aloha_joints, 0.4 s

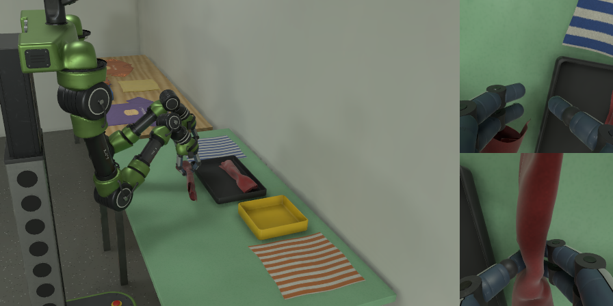R joints -37 7 118 -23 -91 -150, 459 11 103, 0 0 -100, -100 0 0, 0, tips 0 -13 145, 12 1 146, -12 1 147. L joints -3 5 124 -6 -90 -172, 509 210 122, 0 0 -100, 99 12 0, 24, tips 0 21 145, 12 -20 147, -12 -20 147. Torso joints 637. Base. Camera -9 -1666 1014, 33 84 -43, 94 -35 3
[-0.055, 0.085, 2.172, -0.110, -1.569, -3.008, 0.19, 0.000, 0.021, 0.145, 0.012, -0.020, 0.147, -0.012, -0.020, 0.147, -0.646, 0.118, 2.064, -0.402, -1.590, -2.624, 0.00, 0.000, -0.013, 0.145, 0.012, 0.001, 0.146, -0.012, 0.001, 0.147, 0.637, 0.000, 0.000, 0.000]

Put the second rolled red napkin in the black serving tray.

[-0.057, 0.085, 2.173, -0.112, -1.570, -3.007, 0.19, 0.000, 0.021, 0.145, 0.012, -0.020, 0.147, -0.012, -0.020, 0.146, -0.645, 0.118, 2.066, -0.401, -1.590, -2.625, 0.00, 0.000, 0.002, 0.138, 0.012, -0.010, 0.140, -0.012, -0.012, 0.140, 0.637, 0.000, 0.006, 0.001]
